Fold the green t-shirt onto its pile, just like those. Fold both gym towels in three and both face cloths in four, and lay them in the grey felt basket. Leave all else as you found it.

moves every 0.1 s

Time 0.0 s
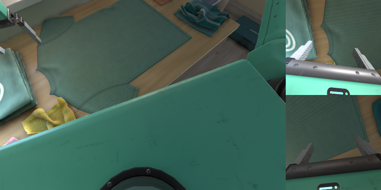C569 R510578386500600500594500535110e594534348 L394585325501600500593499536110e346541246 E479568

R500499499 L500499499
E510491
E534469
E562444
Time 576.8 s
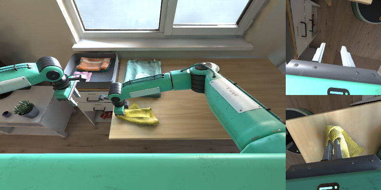C556 R470669330499600500500500600004e560587326 L416634331500600500500500400043e346561272 E500554

R505504499499500499516
R507504499
R507501500500500500525
R507497500
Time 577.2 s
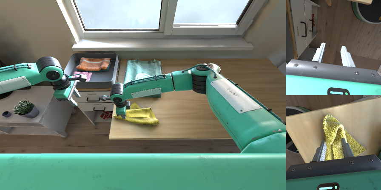C556 R473671330500600499500501600041e561588326 L416634331500600500500500400043e346561272 E500554

R506492499e504494502
R504490499e502491503
R504489499500500500508e503493502 L501499499500500500503
R508484499 L505500500
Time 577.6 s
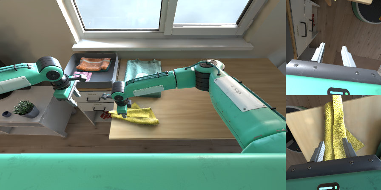C556 R475666330500600499500501600049e563585327 L416634331500600500500500400046e346561272 E500554

R513477500500500500509 L511502500500500500509
R517474501 L520504501
R520475500500500500510 L529507502500500500511
R523479500 L534509503
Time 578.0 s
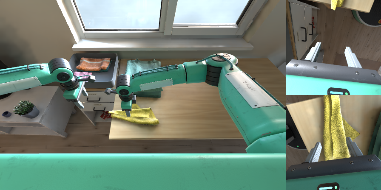C556 R482656330500600500500500600068e571579328 L426637332500600500500500400066e350563279 E500554

R525484500500500500510 L536509503501500500511
R527486501e524488499 L536509503e521506532
R529487501500500500511e526487498 L537509502500500500511
R532489500 L537509502
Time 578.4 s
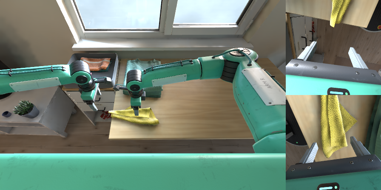C556 R493650331500600500500500600089e583573327 L439641333500600500500500400088e358566293 E500554

R534491500500500499509 L536509502500500500510
R532494501 L534509503
R528496501500500500503 L530507502500500500503
R521498500 L522505501
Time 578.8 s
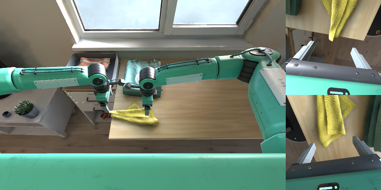C556 R506648331500600500500500600101e596570324 L454645334500600500500500400101e369571303 E500554

R513499499 L514503500
R506499499 L506501500
hold
L500499499
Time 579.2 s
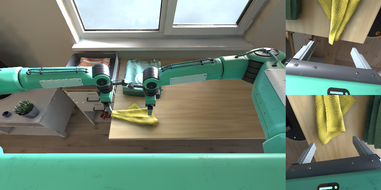C556 R510647331500600500500500600101e599570322 L458646335500600500500500400101e372572306 E500554

hold
R500499499500500500496
R499500501500499500500 L499498499
R496501504500497500489 L497498499500500500496
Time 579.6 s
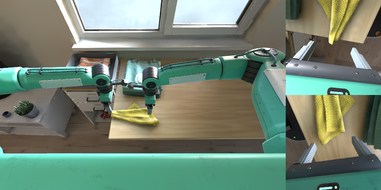C556 R509648332500600500499500600087e599570323 L457646335500600500500500400101e371572306 E500554

R491502507500494500500 L495498498
R486503511500492500485 L493498497501500500492
R483506514500490500500 L491497497
R481509516500487500487 L488496497500500500494
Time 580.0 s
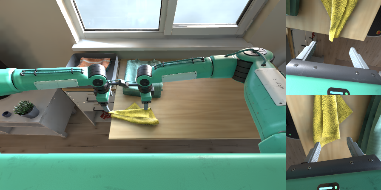C556 R504650337500600499488501599071e593571325 L454646334500600501500501400091e369571303 E500554

R481512517500486500500e476504506 L487496497
R482514516501486500491 L487496497500500500495
R484514514501486501500 L488496497
R486516512500486501494 L488496496500500500495
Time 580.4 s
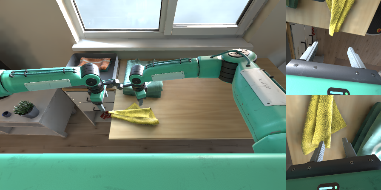C556 R495657345500600499463501593043e583574327 L448644333500600500500500400075e364570299 E500554

R487517510500486500500 L488497496
R489518508501486500500 L487497497500500500495
R490520506501488501500 L487496497e492494491
R492521505500490501500 L488496496500500500494
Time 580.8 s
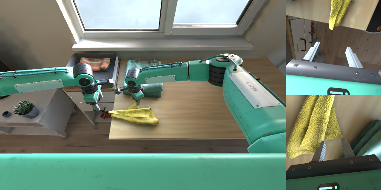C556 R490665348500600500447501585043e575579327 L442643332500600500500500400070e360568294 E500554

R494522504500491500500 L489496496
R496524502501493500497 L489496497500500501497
R499520499501496500500e492510498 L490496497
R501515496e496508498 L492497498
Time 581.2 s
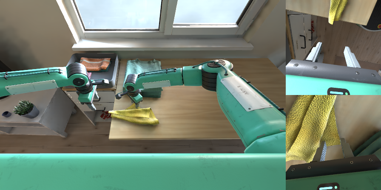C556 R488676349501600500438501579040e571584326 L436642331500600500500500400061e356567290 E500554

R503506496e500504499 L495498498
R505501495e504502499 L498498498
Re502500500
hold
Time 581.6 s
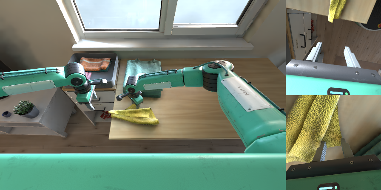C556 R489677348501600500438500579040e572585326 L435641331500600500500500400061e355566288 E500554

hold
hold
R502499498500500501500
hold
L501499499
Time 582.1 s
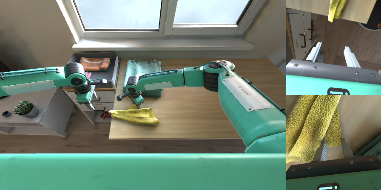C556 R489677348500600500438500579040e572585326 L435641331500600500500500400061e355566288 E500554

hold
hold
R502500499
hold
R502503499
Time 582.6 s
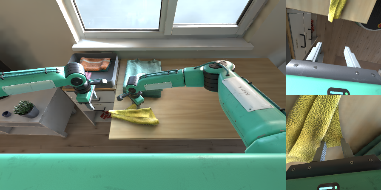C556 R490677348500600500438500579040e573585326 L435641331500600500500500400061e355566288 E500554

R502506499
R501507499
R501506499
hold
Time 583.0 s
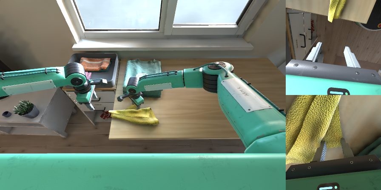C556 R490679348500600500438500579040e572586326 L435641331500600500500500400061e355566289 E500554

R501504499
R501503499
hold
R501502499500500500490
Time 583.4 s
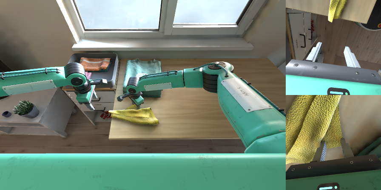C556 R490678348500600500438500579040e572586326 L435641331500600500500500400061e355566288 E500554

R501502499500500500490
R501502499501500500490
R501502498501500500504
R501502498500500500496
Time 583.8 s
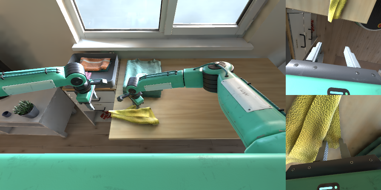C556 R490678348500600500438500579030e572586326 L435641331500600500500500400061e355566288 E500554

hold
hold
hold
R501502499500500500492
hold
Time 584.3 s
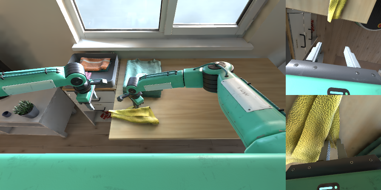C556 R490678348500600500438500579018e572586326 L435641331500600500500500400061e355566288 E500554

hold
hold
R501502499500500500494
hold
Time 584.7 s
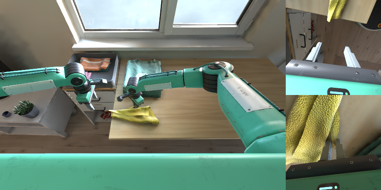C556 R490678348500600500438500579013e572586326 L435641331500600500500500400061e355566288 E500554

hold
hold
R501503498500500501494
R501502498500500501494
R501502498500500500500
